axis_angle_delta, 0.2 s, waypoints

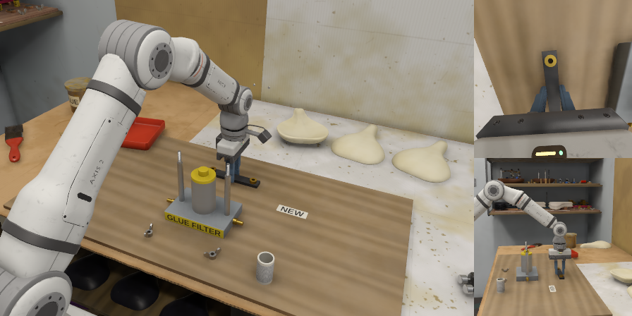R 663 -82 26, 0 0 -100, -100 1 0, 25. Base. Camera -181 -424 657, 79 31 -54, 38 -92 3

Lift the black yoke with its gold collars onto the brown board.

rotation: 0.93 -0.37 -0.04 0.2; gripper: 1.5
base: 0.0 0.0 0.0
